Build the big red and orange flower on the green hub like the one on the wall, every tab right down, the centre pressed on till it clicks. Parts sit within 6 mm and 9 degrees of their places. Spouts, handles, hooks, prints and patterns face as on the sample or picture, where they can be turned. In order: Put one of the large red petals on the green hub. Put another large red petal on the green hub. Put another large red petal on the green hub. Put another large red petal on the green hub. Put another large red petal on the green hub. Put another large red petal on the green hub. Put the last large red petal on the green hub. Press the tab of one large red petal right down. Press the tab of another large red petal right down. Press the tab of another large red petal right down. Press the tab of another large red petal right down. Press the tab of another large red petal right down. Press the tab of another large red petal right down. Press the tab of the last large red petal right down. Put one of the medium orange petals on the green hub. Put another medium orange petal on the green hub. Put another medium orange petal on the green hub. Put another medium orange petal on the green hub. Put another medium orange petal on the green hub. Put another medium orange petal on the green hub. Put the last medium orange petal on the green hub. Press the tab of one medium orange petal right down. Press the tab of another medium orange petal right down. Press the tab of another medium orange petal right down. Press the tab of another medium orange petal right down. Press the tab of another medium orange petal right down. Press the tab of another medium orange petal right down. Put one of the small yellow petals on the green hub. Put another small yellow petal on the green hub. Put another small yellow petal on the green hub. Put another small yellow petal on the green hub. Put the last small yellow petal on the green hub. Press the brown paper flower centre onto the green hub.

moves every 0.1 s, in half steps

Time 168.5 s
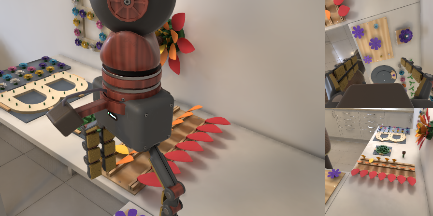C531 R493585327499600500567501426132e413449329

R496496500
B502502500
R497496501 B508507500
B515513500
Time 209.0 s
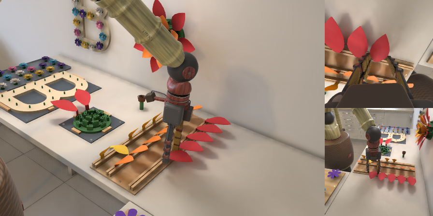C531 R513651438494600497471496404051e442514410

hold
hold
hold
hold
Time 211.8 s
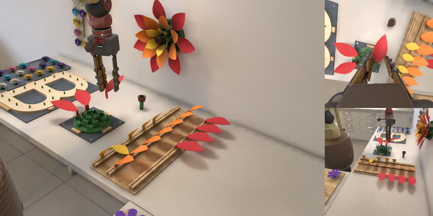C531 R457627498510600500596491473037e403497425

R436526565504448500500
R461546539504466500500
R486560516504486502500
R498554499
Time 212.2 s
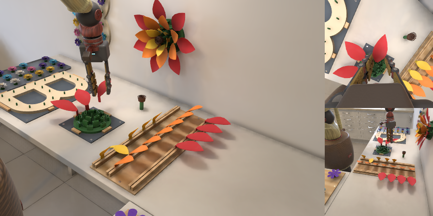C531 R450638506509600504599491495037e402501432

R502536496
R500516496
hold
R499498497
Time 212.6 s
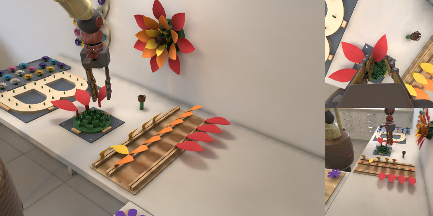C531 R450642506509600504599492494037e403503434

hold
hold
hold
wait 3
R503496495
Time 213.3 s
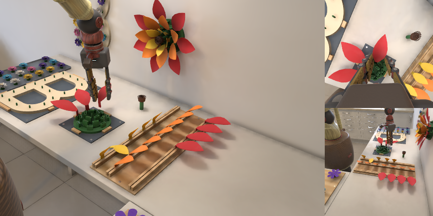C531 R450642506509600505599492494037e404503435

hold
hold
hold
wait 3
R501500494501502498500
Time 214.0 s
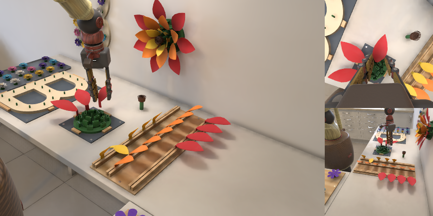C531 R451642505509600505599491494037e404503434

R501504494501506498500
R500506496
R502506496
R502506496
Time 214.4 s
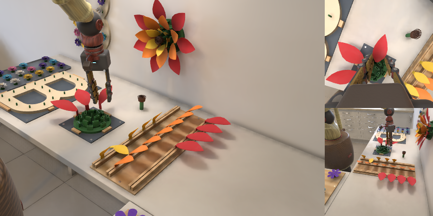C531 R451644505510599504599491491037e404504435

R499504497
R499502497
R499502497
R499504497
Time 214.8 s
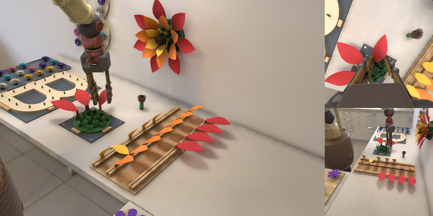C531 R451645505510599504599491491037e404505435

R499504497
R500504496
R500506496
hold
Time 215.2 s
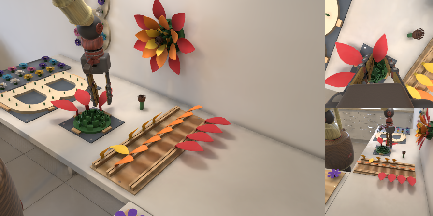C531 R451647505510599505599491491037e405505436

hold
hold
hold
hold
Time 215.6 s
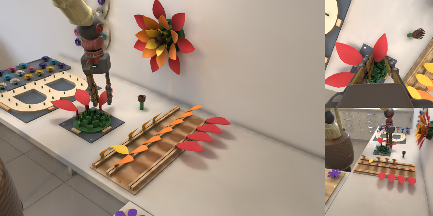C531 R451647505510599505599491491037e405505436

R499498497501500498520
hold
R500498496500500500500
hold
